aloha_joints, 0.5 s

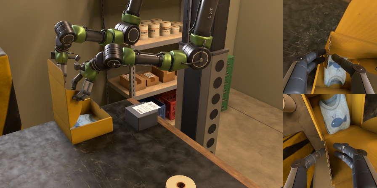R joints -8 15 92 -33 -106 -74, 589 -191 1063, 23 13 -96, 20 96 18, 18, tips 0 -18 143, 12 17 145, -12 17 144. L joints -22 2 99 35 -51 95, 592 -11 1068, 61 -7 -79, 8 -99 15, 13, tips 0 12 142, 12 -17 145, -12 -19 145. Torso joints 840. Base. Camera 990 1053 1612, -51 -74 -44, -82 57 0
[-0.378, 0.037, 1.719, 0.615, -0.890, 1.656, 0.11, 0.000, 0.012, 0.142, 0.012, -0.017, 0.145, -0.012, -0.019, 0.145, -0.147, 0.261, 1.605, -0.571, -1.842, -1.297, 0.15, 0.000, -0.018, 0.143, 0.012, 0.017, 0.145, -0.012, 0.017, 0.144, 0.840, 0.000, 0.000, 0.000]

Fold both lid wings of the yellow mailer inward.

[-0.359, -0.078, 1.748, 0.830, -0.789, 1.436, 0.20, 0.000, 0.021, 0.145, 0.012, -0.021, 0.147, -0.012, -0.020, 0.147, -0.183, 0.040, 1.798, -0.593, -1.642, -1.136, 0.05, 0.000, -0.011, 0.142, 0.012, 0.012, 0.145, -0.012, 0.012, 0.145, 0.840, 0.000, 0.000, 0.000]
